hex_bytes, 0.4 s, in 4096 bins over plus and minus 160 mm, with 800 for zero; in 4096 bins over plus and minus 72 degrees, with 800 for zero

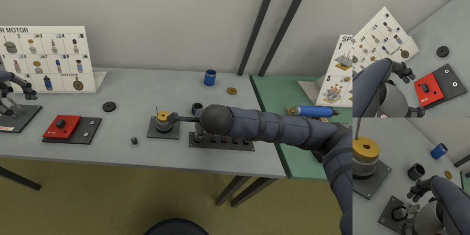R 85 468 328, 0 100 0, 8 0 100, 48, tips 15 15 124, 23 78 125, 6 78 125, -10 40 66, -21 39 59. L -432 307 306, 1 100 0, 1 0 -100, 56, tips 15 -11 124, 24 -82 126, 7 -82 125, -10 -41 66, -21 -39 59. Base. Head 0 50. Camera 529, 0 76 64, 100 0 0

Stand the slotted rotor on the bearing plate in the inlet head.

7FC7F985D8008008008018008008008008008008008008008008008008008008008008008008008008006B6800800800800800800800800800800800800800800800800800800800800
